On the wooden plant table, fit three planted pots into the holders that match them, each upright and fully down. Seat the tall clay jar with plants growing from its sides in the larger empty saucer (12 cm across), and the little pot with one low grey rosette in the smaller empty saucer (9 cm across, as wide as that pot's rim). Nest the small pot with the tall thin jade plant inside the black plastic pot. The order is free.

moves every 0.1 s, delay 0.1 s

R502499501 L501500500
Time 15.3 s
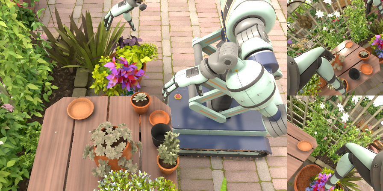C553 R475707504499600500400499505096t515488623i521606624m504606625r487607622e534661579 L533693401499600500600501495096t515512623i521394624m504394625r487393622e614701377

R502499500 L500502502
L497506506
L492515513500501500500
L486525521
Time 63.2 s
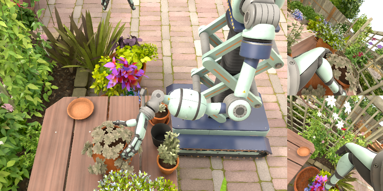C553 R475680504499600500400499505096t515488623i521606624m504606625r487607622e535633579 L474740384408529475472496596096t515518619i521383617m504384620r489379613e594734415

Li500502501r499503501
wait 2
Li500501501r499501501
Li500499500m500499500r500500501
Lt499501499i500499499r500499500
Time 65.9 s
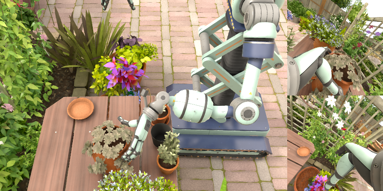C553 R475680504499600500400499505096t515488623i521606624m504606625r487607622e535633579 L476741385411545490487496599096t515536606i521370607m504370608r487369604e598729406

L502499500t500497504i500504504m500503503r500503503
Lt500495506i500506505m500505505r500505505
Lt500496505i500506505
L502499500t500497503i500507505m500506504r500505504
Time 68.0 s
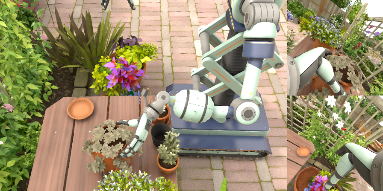C553 R475680504499600500400499505096t515488623i521606624m504606625r487607622e535633579 L476740385411545490487497599096t515516621i521383617m504386621r488391620e599729406

Lt500497502
Lt500498501i500502501m500501500r499497499
Lt500510494i500501500m500497498r499492495
Lt505515490i501497498m500494496r499488491
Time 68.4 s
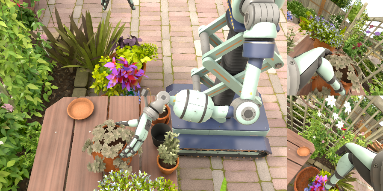C553 R475680504499600500400499505096t515488623i521606624m504606625r487607622e535633579 L476740385411545490487496599096t515515622i521383617m504386621r488389620e599729406

Lt504519487i501493495m500491494r500489492
Lt498508494r500490492
Lt497501499r500496497
Lr500499500
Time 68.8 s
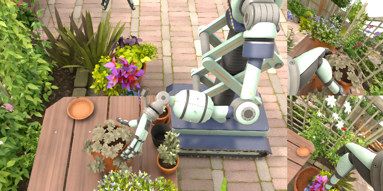C553 R475680504499600500400499505096t515488623i521606624m504606625r487607622e535633579 L476740385411545490487496599096t517532611i521377613m504377615r487375609e599729406

L502499500500501499500
L503499500501503498500t500499500i500501500r500501501
L504498499501504497500
L504498499501505496500
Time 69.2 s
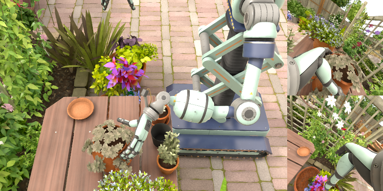C553 R475680504499600500400499505096t515488623i521606624m504606625r487607622e535633579 L476741385412547493490496599096t515530612i521377613m504377615r487376610e600727404

hold
hold
hold
Lt500501500i500500501m500503502r500502502
Lt500498502i500503503m500506504r500505504
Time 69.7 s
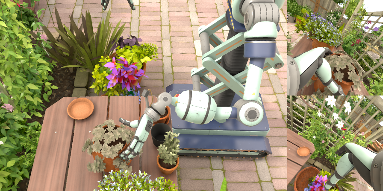C553 R475680504499600500400499505096t515488623i521606624m504606625r487607622e535633579 L477740385413550496493496600096t515529612i521378613m504377615r487376610e600726403

Lt500497502r500505504
Li500505504m500505504r500506504
Lt500497502i500505504m500505504r500506504
Lt500497502i500506504m500505504r500505503
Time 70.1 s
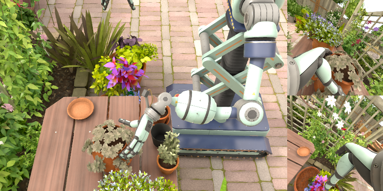C553 R475680504499600500400499505096t515488623i521606624m504606625r487607622e535633579 L477740385413550496493496600096t515527614i521381616m504382619r488381615e600726403

Lt500497502i500507504m500506503r500505503
Lt500496502i500502500m500506503r500505503
Lt500496502i500501500m500502500r500505503
L501499501500501500500t500496503r500505503
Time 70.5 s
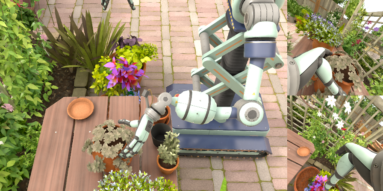C553 R475680504499600500400499505096t515488623i521606624m504606625r487607622e535633579 L477740385413550496493496600096t515522617i521385619m504389623r488387619e600726403

Lt500496502r500506503
Lt500497502r500506502
Lt500495503m500501500r500506501
Lr500501500
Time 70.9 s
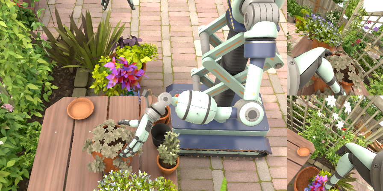C553 R475680504499600500400499505096t515488623i521606624m504606625r487607622e535633579 L477740385413550496493496600096t515518620i521384618m504388622r488393621e600725402

Lt500495502
Lt500492503i500504502m500502501r500498499
Lt500480504i500510504m500506501r500499500
Lt500470505i500517506m500510502r500504501
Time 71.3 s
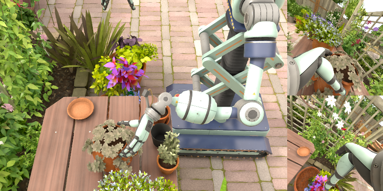C553 R475680504499600500400499505096t515488623i521606624m504606625r487607622e535633579 L477740385413550496493496600096t515513622i521384618m504387622r488392621e601725402

Lt500469504i500519506m501512502r500504501
Li500520506m501513502
Lt500476502m501513502r499500500
hold
hold
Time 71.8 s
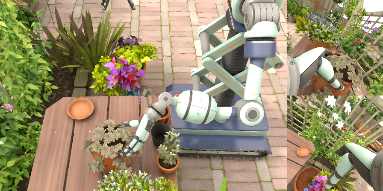C553 R475680504499600500400499505096t515488623i521606624m504606625r487607622e535633579 L477740385413550496493496600096t515505624i520386619m504388622r488392621e601725402

L499500499500500499500r499506502
L497499498501500498500
L493497497502500496500e480494498
L489495495503500494500r499499500
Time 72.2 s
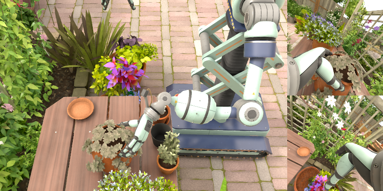C553 R475680504499600500400499505096t515488623i521606624m504606625r487607622e535633579 L476739384415553497493495600096t514506624i521387620m504389623r488394621e598724401

L487494493504500493500
L487493492504500492500
L487493492504500492500t504475503i500517505r499504501
L486494491504500492500
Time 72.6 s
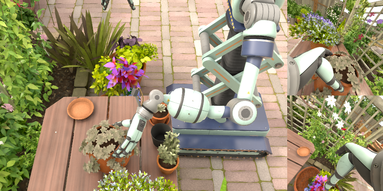C553 R475680504499600500400499505096t515488623i521606624m504606625r487607622e535633579 L470737382422562500493491599096t512507624i521388620m504390623r488392621e589720400

L487494491504500493500t506476503i500516504m500512501
L488495492504499493500
L489495494504499494500t506475503r498501500
L490496495504499494500
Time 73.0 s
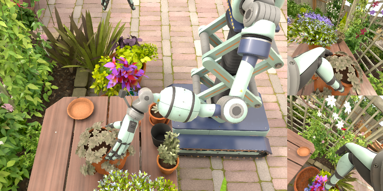C553 R475680504499600500400499505096t515488623i521606624m504606625r487607622e535633579 L465736379428570503491488599096t514507624i521388620m504391623r488394621e582717400

L491495495503500495500
L493495496503500495500
L495495496502500496500
L497494498502500498500
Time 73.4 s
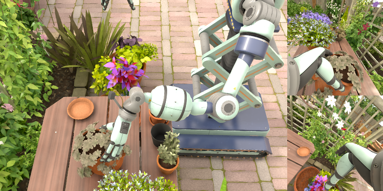C553 R475680504499600500400499505096t515488623i521606624m504606625r487607622e535633579 L460735377435576506490484598096t515506624i520388620m504391623r487393621e573714402

L499492499
L501491500500500500500
L502490500
L503490500
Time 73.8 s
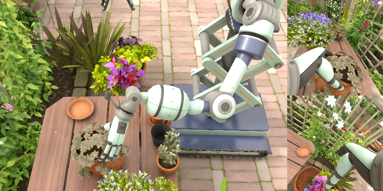C553 R474680504499600500400499505096t515488623i521606624m504606625r487607622e535633579 L459735377436577506490484598096t513505624i520389620m503391623r487393621e571713402

L503490499t506475503i501519506m500516504r500511503
L503489500t507474503
hold
L504491501t508473503r500506501
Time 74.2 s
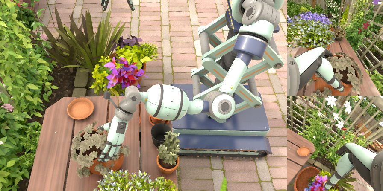C553 R474680504500600500400500505096t515488623i521606624m504606625r487607622e535633579 L459734377436577506490484598096t512506624i518392622m502393625r487397622e571712402

hold
Lt504467503m502510501r500503500
hold
L504490501
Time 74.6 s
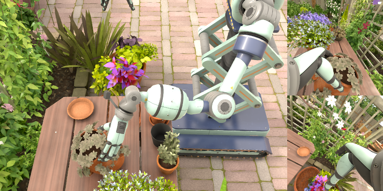C553 R474680504500600500400500505096t515488623i521606624m504606625r487607622e535633579 L459734377436577506490484598096t510505624i518392622m502392625r488396622e571712402

L504490501
L504488501e490495502
L504486501e490494501
L504486501
